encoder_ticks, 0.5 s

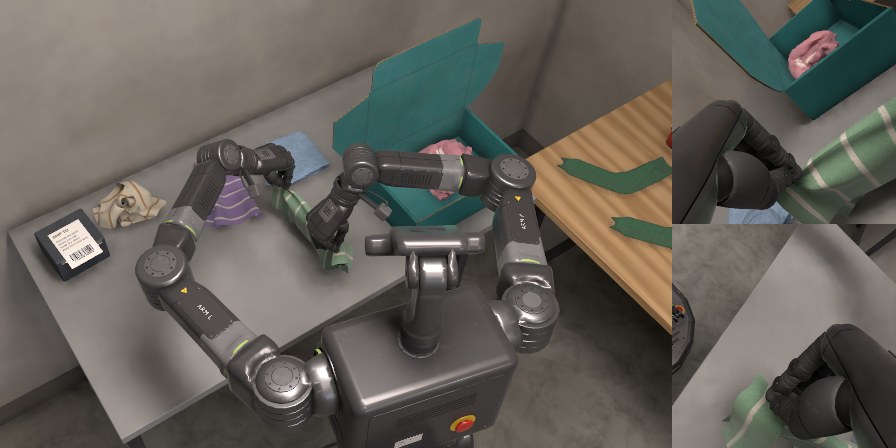R joints 87 25 -81 99 99 -76 -32, 407 -7 146, 5 -19 -98, -24 95 -20, 0, tips 15 43 122, 22 47 125, 3 48 126, -13 47 122, -28 49 109. L joints 87 27 -84 64 120 -53 -51, 602 44 151, 6 -22 -97, -25 94 -23, 0, tips 13 -47 122, 21 -45 124, 3 -50 127, -12 -47 122, -28 -49 109. Torso joints 286. Base. Camera -519 369 1560, 56 -23 -80, -34 -94 3
3039,2336,1132,3175,3175,1185,1686,0,15,43,122,22,47,125,3,48,126,-13,47,122,-28,49,109,3037,2358,1088,2781,3419,1445,1473,0,13,-47,122,21,-45,124,3,-50,127,-12,-47,122,-28,-49,109,286,0,0,2048

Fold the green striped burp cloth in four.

3025,2240,1138,3148,3160,1242,1746,0,22,81,98,18,23,111,6,33,118,-13,47,122,-28,49,109,3053,2466,1088,2852,3405,1381,1475,0,22,-84,96,18,-23,110,6,-34,117,-12,-46,122,-28,-49,109,287,0,0,2048
